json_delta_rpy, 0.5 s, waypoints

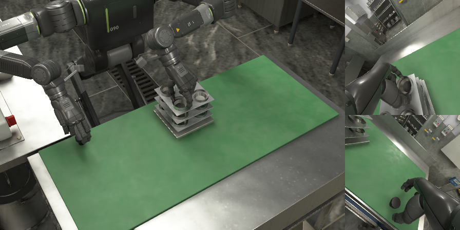R 406 -347 75, 0 0 -100, 99 13 0, 72, tips 15 4 125, 23 92 125, 6 92 125, -10 41 66, -21 39 60. L 529 -26 147, 0 1 -100, -97 -26 0, 33, tips 16 -14 124, 15 -79 125, 6 -45 63, -10 -43 57, -22 -41 51. Base. Camera 1326 -574 1079, -58 38 -72, 54 84 1

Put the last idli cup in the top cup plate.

{"right": {"position": {"x": -0.6, "y": -0.2, "z": -10.8}, "grip": 0.49, "thumb": {"thumb_x": 0.0, "thumb_y": 10.4, "thumb_z": -0.2}, "index": {"index_x": -0.1, "index_y": -14.7, "index_z": 0.1}, "middle": {"middle_x": 0.0, "middle_y": -13.2, "middle_z": 0.1}, "ring": {"ring_x": 0.0, "ring_y": 0.0, "ring_z": -0.5}, "little": {"little_x": 0.6, "little_y": -0.3, "little_z": -0.5}}, "left": {"position": {"x": -0.7, "y": -0.1, "z": -4.0}, "grip": 0.40, "thumb": {"thumb_x": -0.3, "thumb_y": 3.9, "thumb_z": 0.1}, "index": {"index_x": 0.3, "index_y": -4.1, "index_z": 0.1}, "middle": {"middle_x": 0.0, "middle_y": 0.0, "middle_z": 1.0}, "ring": {"ring_x": 0.5, "ring_y": 0.5, "ring_z": 1.0}, "little": {"little_x": 0.0, "little_y": 0.0, "little_z": 1.0}}, "base": {"forward": -0.1, "left": 0.1, "turn_left": 0.0}}
